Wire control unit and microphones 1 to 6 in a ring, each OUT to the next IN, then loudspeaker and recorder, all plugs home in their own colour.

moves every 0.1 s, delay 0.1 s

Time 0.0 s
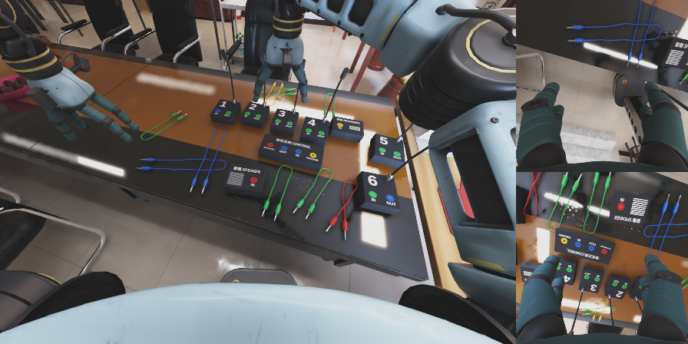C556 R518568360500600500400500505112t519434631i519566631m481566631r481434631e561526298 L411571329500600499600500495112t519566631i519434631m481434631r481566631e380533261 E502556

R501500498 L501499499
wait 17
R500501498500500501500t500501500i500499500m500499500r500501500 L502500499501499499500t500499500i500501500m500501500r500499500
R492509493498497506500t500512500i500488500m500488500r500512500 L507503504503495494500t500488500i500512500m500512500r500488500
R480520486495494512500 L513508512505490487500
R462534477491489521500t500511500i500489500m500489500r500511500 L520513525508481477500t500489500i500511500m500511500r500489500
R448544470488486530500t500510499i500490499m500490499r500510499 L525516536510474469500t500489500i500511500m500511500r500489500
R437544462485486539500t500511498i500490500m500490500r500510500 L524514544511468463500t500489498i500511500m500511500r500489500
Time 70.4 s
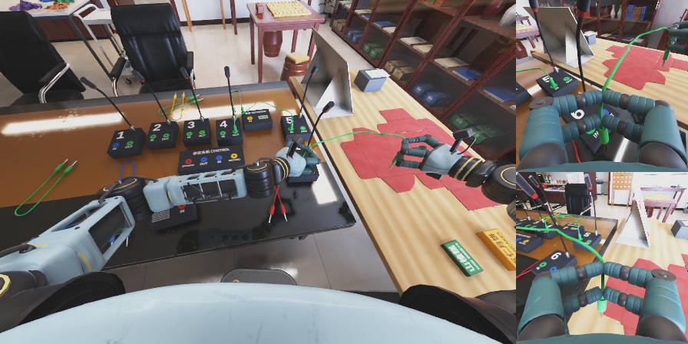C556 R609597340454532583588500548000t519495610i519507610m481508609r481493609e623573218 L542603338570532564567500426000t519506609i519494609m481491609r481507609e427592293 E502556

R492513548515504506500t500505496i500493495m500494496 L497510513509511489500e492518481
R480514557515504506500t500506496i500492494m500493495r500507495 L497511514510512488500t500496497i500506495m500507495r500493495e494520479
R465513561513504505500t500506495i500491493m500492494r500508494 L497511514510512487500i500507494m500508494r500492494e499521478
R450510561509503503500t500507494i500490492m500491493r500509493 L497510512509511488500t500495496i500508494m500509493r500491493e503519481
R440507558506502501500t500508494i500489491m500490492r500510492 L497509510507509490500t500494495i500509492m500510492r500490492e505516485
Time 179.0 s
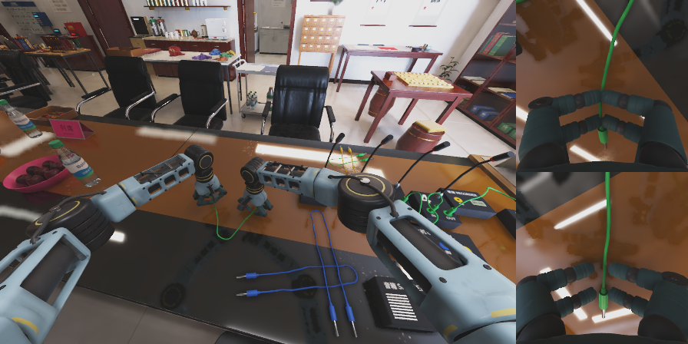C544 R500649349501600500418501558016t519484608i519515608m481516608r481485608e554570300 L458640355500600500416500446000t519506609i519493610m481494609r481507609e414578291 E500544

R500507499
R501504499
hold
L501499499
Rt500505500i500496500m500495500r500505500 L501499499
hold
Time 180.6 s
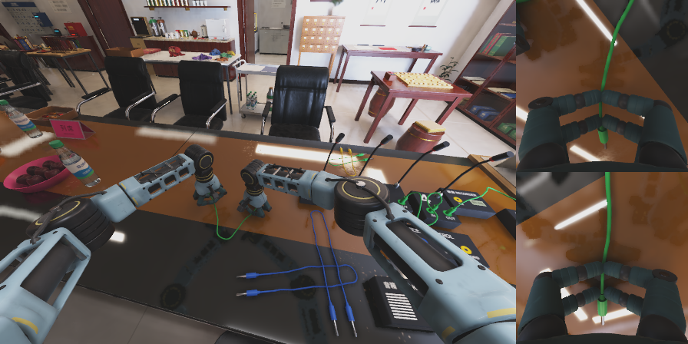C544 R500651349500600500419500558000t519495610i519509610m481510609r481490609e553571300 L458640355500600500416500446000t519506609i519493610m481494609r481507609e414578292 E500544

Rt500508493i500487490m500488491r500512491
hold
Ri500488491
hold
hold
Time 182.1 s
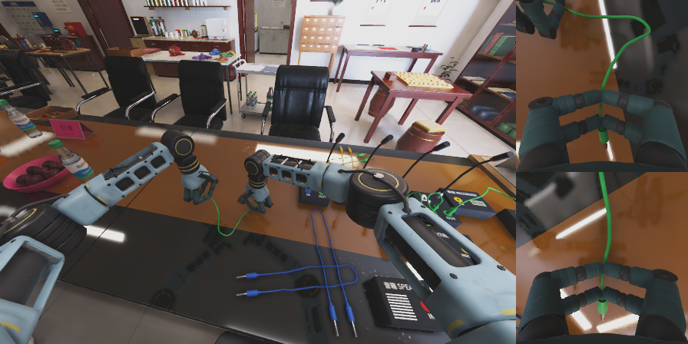C544 R501640347493599493423500564000t519495609i519508609m481508608r481493609e559567301 L457620344517598494459501409000t519506609i519493609m481494609r481507609e404575286 E500544

R511463481479521521500t500506495i500490493m500492494r500508493 L497467480495468481500
R511466481479521523500t500507495i500489492m500491493r500509493 L497471481496470478500e468497467
R512469481480522525500t500507494i500488491m500490492r500510492 L496475482498472475500
R512469482482522527500t500508494r500511491 L496478483500474473500
R514470482483522528500m500489492 L495480483502475471500
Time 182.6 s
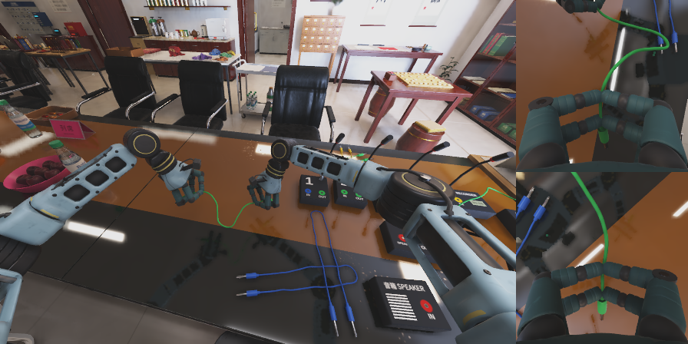C544 R504626339460588474445499583000t519495609i519508609m481507608r481493609e576567299 L456608337544590501500501400000t519505609i519493609m481494609r481506609e392575275 E500544

R515471482485522528500 L494481484504476471500
R516472481487523528500 L494482484506476471500
R517473479489525528500e556515460 L494482483508476472500
R518474478492526527500 L494483482510477472500
R520476477494528526500 L496483483512477473500
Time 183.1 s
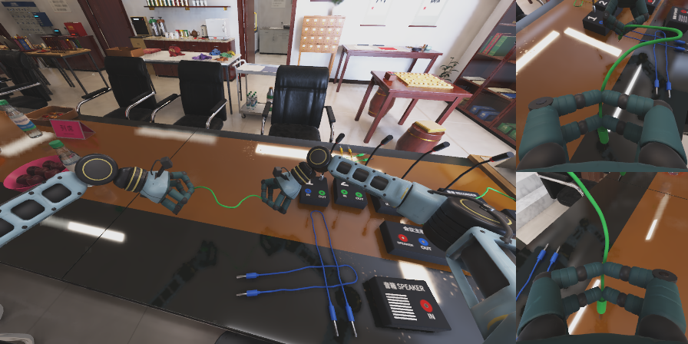C544 R508614333424561480474499596000t519496609i519508609m481507609r481493609e598574288 L455601331571565526534501406000t519505609i519493609m481494609r481506609e378568253 E500544

R521478475497529524500 L502485490513476475500
R522481474499530522500 L508490499513476478500
R520484475500528519500 L516498509510482485500
R517488478501525515500 L521505517506489492500
R515490480501523513500 L527507522
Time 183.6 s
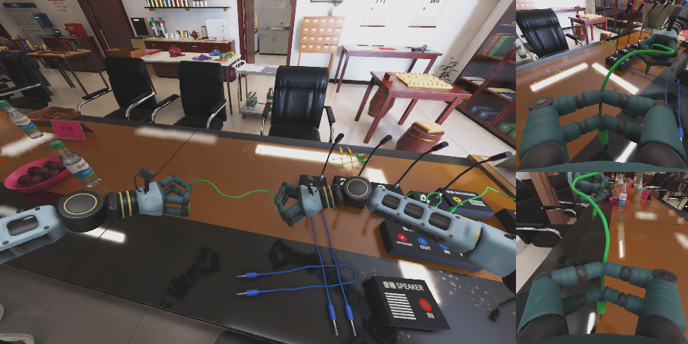C544 R515606325407535512513499599000t519496609i519508609m481507609r481493609e618575266 L457596330575536555559500419000t519505609i519493609m481494609r481506609e374553239 E500544

R514491481502521511500 L527507523501497498500
R514491481503521511500 L526507521
R514491481503520510500 L523508518
R512492482503519509500 L518508513
R511494484503517507500 L513506510
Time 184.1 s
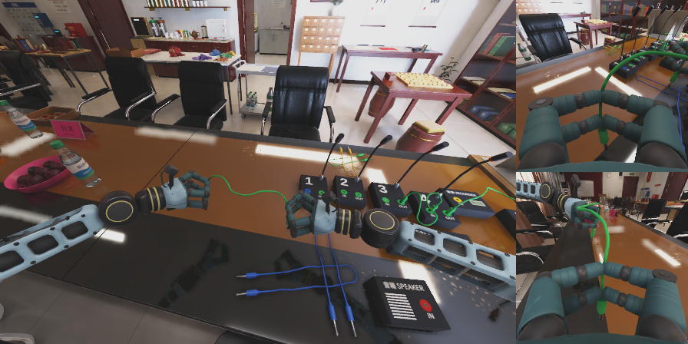C544 R521601318411520540541500591000t519496609i519508609m481507609r481493609e625572248 L468599339575533558561500421000t519505609i519493609m481494609r481506609e377568248 E500544

R509496488503513505500 L507504505
R507498491502509503500 Lt500494496i500509494m500508494r500492494
R505499495 Lt500496497i500506496m500505496r500495496
Rt500506495i500490492m500491493r500509493
Rt500504497i500493495m500494496r500506496
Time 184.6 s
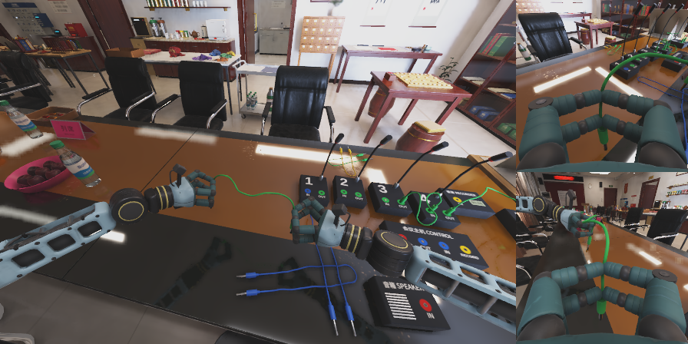C544 R524600314416514553554500584000t519496609i519508609m481507609r481493609e626576236 L470600341574534558562500421000t519506609i519493610m481494609r481507609e379573252 E500544

Rt500503498i500494497m500496497r500505497
Ri500494496
hold
Rm500495496
hold
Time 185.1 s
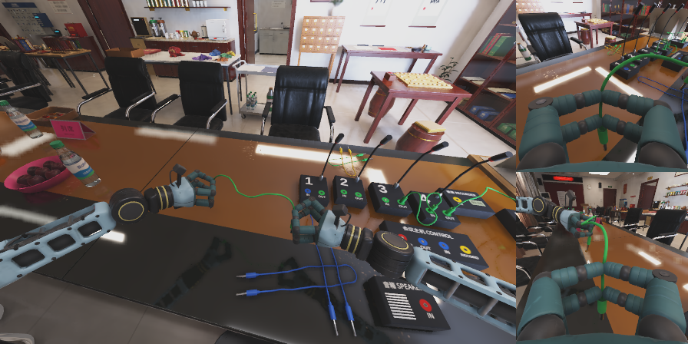C544 R524600314417514553554500584000t519495609i519508609m481508609r481492609e626576235 L470600341574534558562500421000t519506609i519493610m481494609r481507609e379573252 E500544

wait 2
B500499499
B499491494
L500500499 B497478486
L503499499 B494464477
B492453469
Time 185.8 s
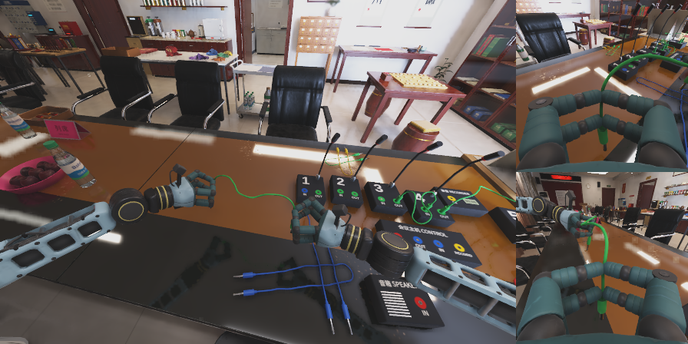C544 R525600314417514553554500584000t519495609i519508609m481508609r481492609e628576235 L471601341575533558562499421000t519506609i519493609m481494609r481507609e381573252 E500544

B491445463
B491441461
B491442462
B491447465
B493455470
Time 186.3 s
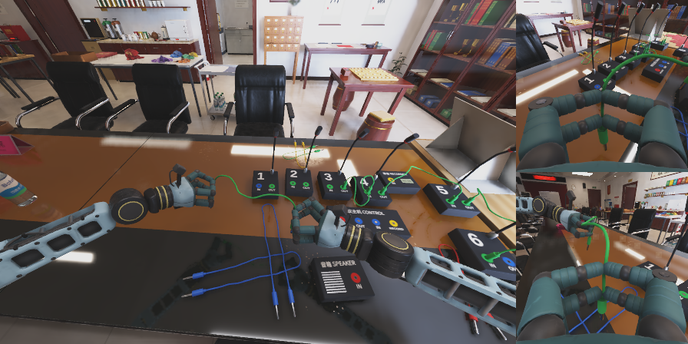C544 R524600314417513553554500584000t519495609i519508609m481508609r481492609e625576235 L470601341574534558562500421000t519506609i519493609m481494609r481507609e378573252 E500544

B495467478
B497482488
hold
hold
hold
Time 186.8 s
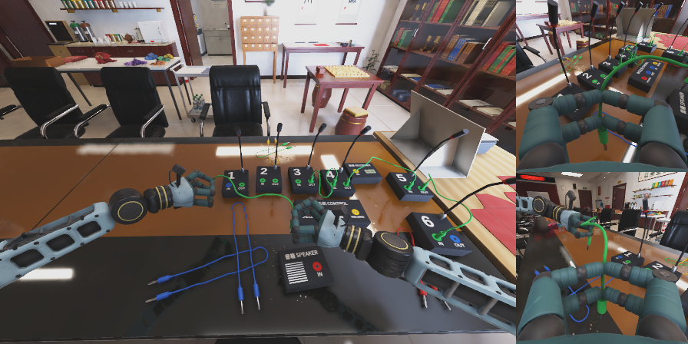C544 R523600314416513553554500584000t519495609i519508609m481508609r481492609e624576236 L469600341574534558562500421000t519506609i519493609m481494609r481507609e377573252 E500544

hold
hold
hold
hold
hold
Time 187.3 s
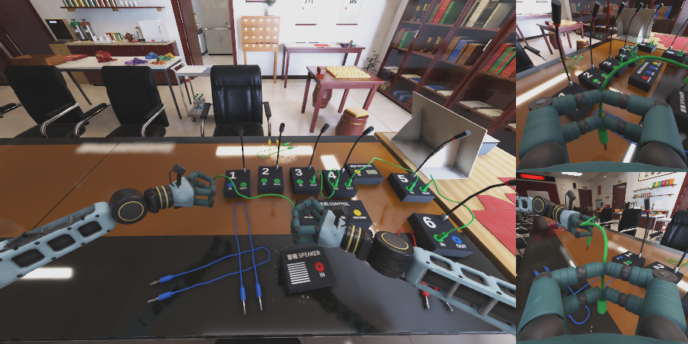C544 R524600314417513553554500584000t519495609i519508609m481508609r481492609e625576235 L470600341574534558562500421000t519506609i519493609m481494609r481507609e378573252 E500544

hold
hold
hold
R507499507 L500499495502496498500
R513498516 L500499491504493495500
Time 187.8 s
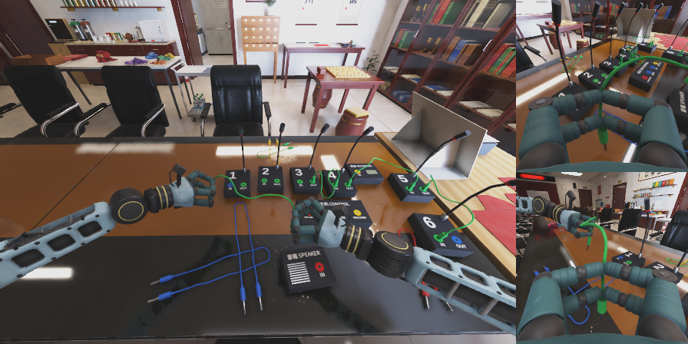C544 R524600314417513553554500584000t519495609i519508609m481508609r481492609e626576235 L470601341574534558562500421000t519506609i519493609m481494609r481507609e379573252 E500544

R517498521 L502499485507490493500
R518498521500501500500e500499504 L504497481509489491500
R515498518e499503502 L503497479510487490500i500507495m500506495
R512498513 L499497478512484489500t500495496i500508494m500507494r500493494
R508499509 L495498479512483490500t500494495i500509493m500509493r500492493
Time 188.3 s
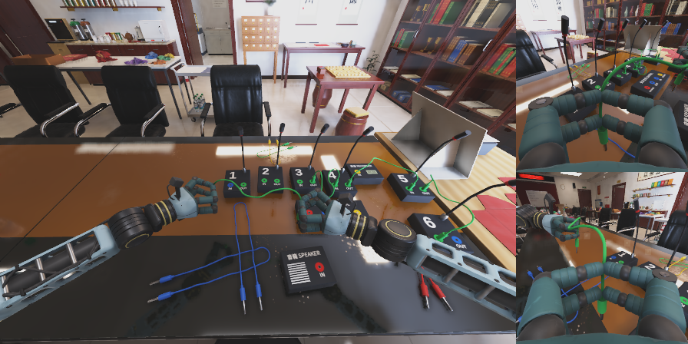C544 R530599322417514554554500584000t519495609i519508609m481508609r481492609e626575237 L472599335569520570571500430000t519506609i519493609m481494609r481507609e380581243 E500544

L494499482510484492500t500493495i500510492r500491493
L495500486508487495500t500493494i500511491m500511492r500490492
L497501490506491497500t500492494i500512490m500511491r500489491
L498501494504494498500t500494496i500509493m500508494r500492494
Lt500496497i500506495m500505496r500495496
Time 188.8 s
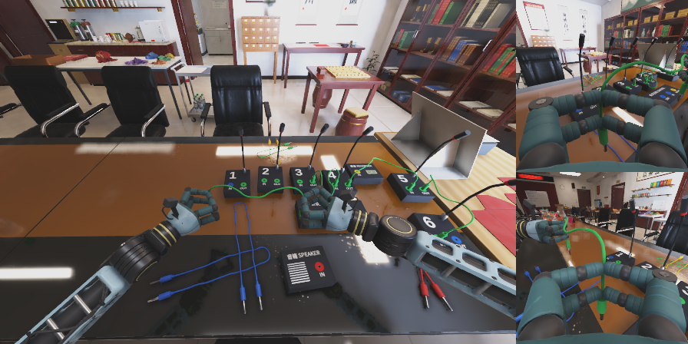C544 R531599324417514554554500584000t519495609i519508609m481508609r481492609e626576238 L470599330556505583583500444000t519505609i519493609m481494609r481507609e394602223 E500544

hold
Li500506496
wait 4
R499499499
hold
hold
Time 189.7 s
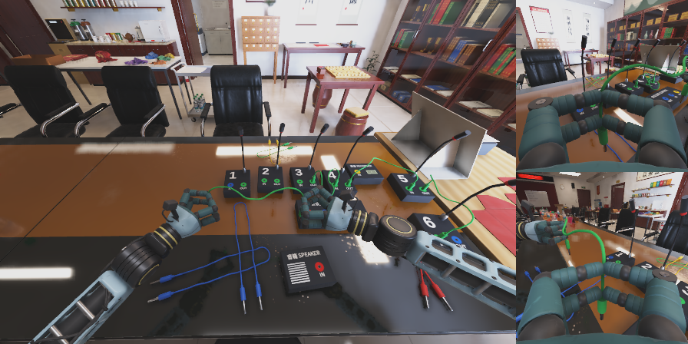C544 R531599324417514554555500584000t519495609i519508609m481508609r481492609e626576238 L469599329554503584584500446000t519505609i519493609m481494609r481507609e397604220 E500544

R499500499
hold
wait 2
B500501499
B500507489
B500518472
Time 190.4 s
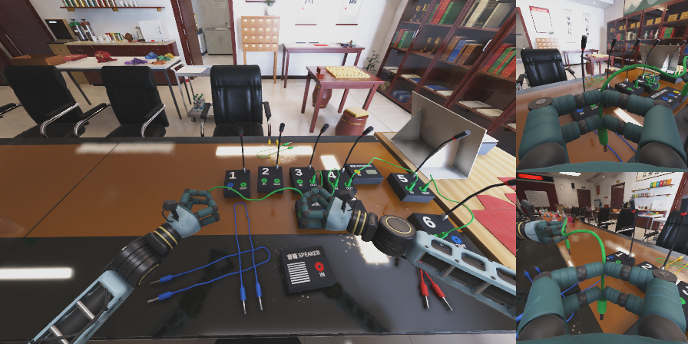C544 R531600324417513554555500584000t519495609i519508609m481508609r481492609e626576238 L469599329554504584584500446000t519505609i519493609m481494609r481507609e397604220 E500544

B500529455
B500535446
B500534447
B500527457
B500516475
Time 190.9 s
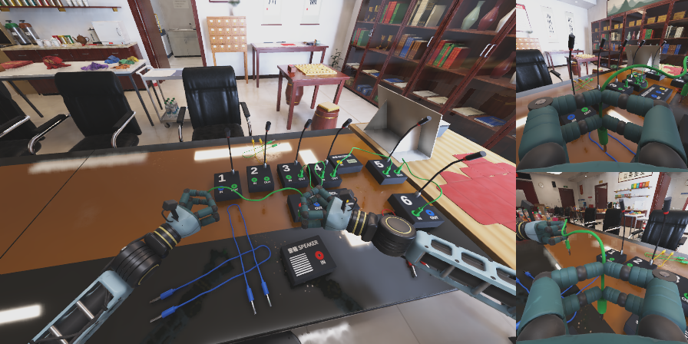C544 R532599324417514554555500584000t519495609i519508609m481508609r481492609e628576240 L470599329554503584584500446000t519505609i519493609m481494609r481507609e399604219 E500544

hold
hold
hold
hold
hold
